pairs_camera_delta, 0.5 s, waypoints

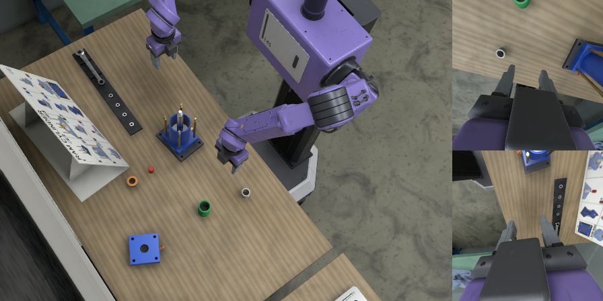R -192 -284 1676, -8 41 91, -77 55 -32, 52. L 9 38 1688, -9 41 91, -68 -69 24, 52. Base. Camera 1688, 9 -41 -91

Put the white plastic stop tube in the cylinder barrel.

R: position x=+0 y=+0 z=+1 | L: position x=+59 y=+84 z=+53 rotation rx=+0.1 ry=-0.1 rz=+0.1 | base forward=+0 left=+0 turn_left=+0.0
